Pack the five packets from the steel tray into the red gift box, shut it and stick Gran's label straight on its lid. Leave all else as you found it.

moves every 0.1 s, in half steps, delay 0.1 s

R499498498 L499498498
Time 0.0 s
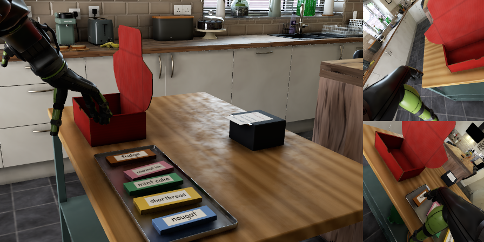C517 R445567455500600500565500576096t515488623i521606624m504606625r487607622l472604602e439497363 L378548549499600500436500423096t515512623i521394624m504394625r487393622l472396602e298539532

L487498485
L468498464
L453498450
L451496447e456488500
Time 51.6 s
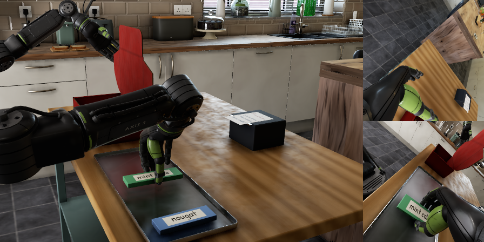C517 R486589443499600500461500592037t515520624i521571625m504572625r487571622l473569609e439550380 L444543600568533435464438431096t515512623i521394624m504394625r487393622l472396602e343549581

R468466560500532500500
R466468566502536501500
R466470566502536501500
R466472566500536500500
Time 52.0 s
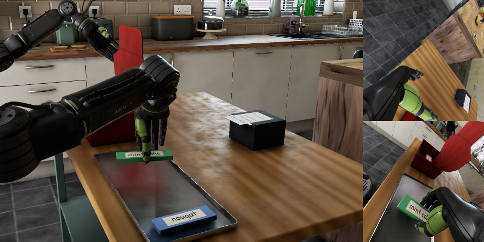C517 R481583455499600500483500598037t515519624i521571625m504572625r487571622l473569609e438549378 L444543600568533435464438431096t515512623i521394624m504394625r487393622l472396602e343549581

R466472566500538500500e506482510
R466472566500538500500e507482516
R469472565502536501500e509480521
R468474567502536501500
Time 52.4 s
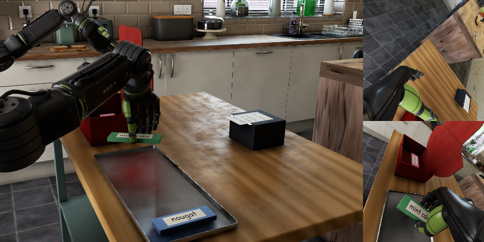C517 R473577471500600500513500599037t515519624i521571625m504572625r487571622l473569609e439545381 L444543600568533435464438431096t515512623i521394624m504394625r487393622l472396602e343549581

R467474569500538500500
R466478571500538500500t499511498r501498500
R465480572500538500500
R466486575500538500500
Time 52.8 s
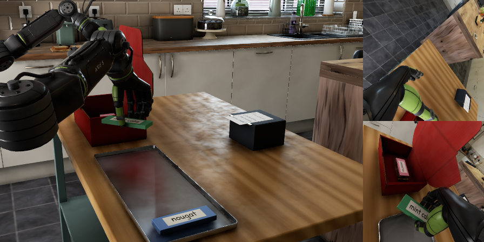C517 R467572487500600499540501592037t515519624i521571625m504572625r488571622l473569609e442540391 L444543600568533435464438431096t515512623i521394624m504394625r487393622l472396602e343549581

R467490578502538501500
R467494580502536501500e507478587
R466496582500536500500e502476596
R465496584500538500500e496478604
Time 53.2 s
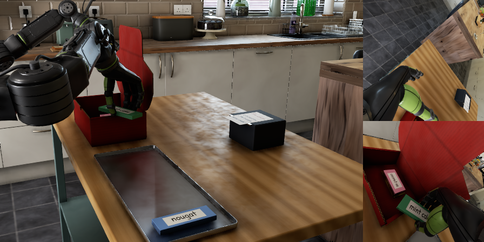C517 R460571504500600499563501578037t515520624i521571625m504572625r488571622l473569609e444536409 L444543600568533435464438431096t515512623i521394624m504394625r487393622l472396602e343549581

R465496584500538500500
R465498584500538500500
R466498582502536501500
R467502578502534501500
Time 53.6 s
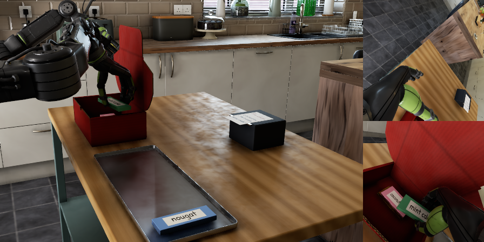C517 R453571523499600500582501557037t515520624i521571625m504572625r488571622l473569609e440532432 L444543601568533435464438431096t515512623i521394624m504394625r487393622l472396602e343549581

R473518567501528498500
R479536552501520498500
R489556531500512500500e480522542
R496562514
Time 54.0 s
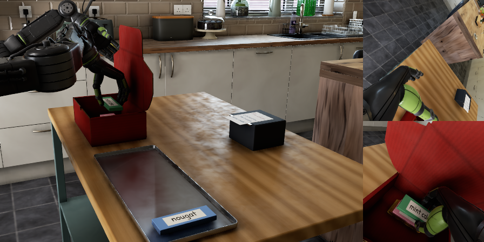C517 R448579536499600500590501543037t515520624i521571625m504572625r488571622l473569609e434535447 L443543601568533435464438431096t515512623i521394624m504394625r487393622l472396602e343549581

R499550502
R498532499
R498514496
hold
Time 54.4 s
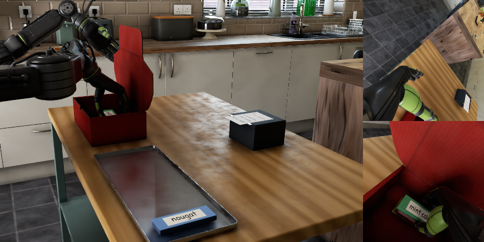C517 R448587536500600500590500543037t515519624i521571625m504572625r488571622l473569609e434539448 L444543600568533435464438431096t515512623i521394624m504394625r487393622l472396602e343549581

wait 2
R499502497t500508499i500495499
Rt500503500i500498500m500499500r500499500
R499500497t500499500i500501500m500501500r500501500l500501500
R499498497t500497500i500504500m500504500r500504500l500504500
R499490497t500495500i500505500m500506500r500506500l500506500
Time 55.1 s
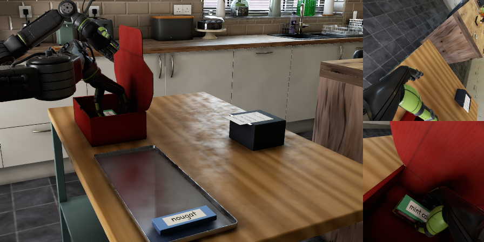C517 R448587536500600500590500543040t515518624i521572625m504573625r488572622l473569609e434539448 L443543600568533435464438431096t515512623i521394624m504394625r487393622l472396602e343549581

R499476495t500494500i500508500m500507500r500509500l500511500
R503444488t500497500i500505500r500506500l500509500
R507418476500504500500t500501500i500501500m500501500r500502500
R516428452500510500500e512458468
